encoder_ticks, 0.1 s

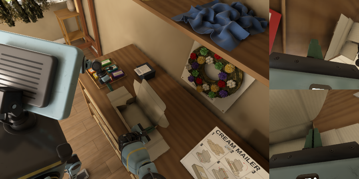R joints 111 31 -124 111 -3 -75 129, 590 -140 61, 94 3 -35, -2 -99 -15, 2. L joints 84 57 -72 88 104 -58 21, 547 275 26, 15 -56 -81, -2 -82 57, 0. Torso joints 427. Base. Camera 250 -404 946, 37 50 -78, 82 -57 3
3308,2397,634,3316,2014,1191,3510,2,3008,2701,1226,3052,3228,1383,2284,0,427,0,0,2048

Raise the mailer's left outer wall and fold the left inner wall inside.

3301,2396,633,3308,2010,1194,3517,0,3030,2672,1197,3080,3216,1413,2338,0,426,0,0,2048
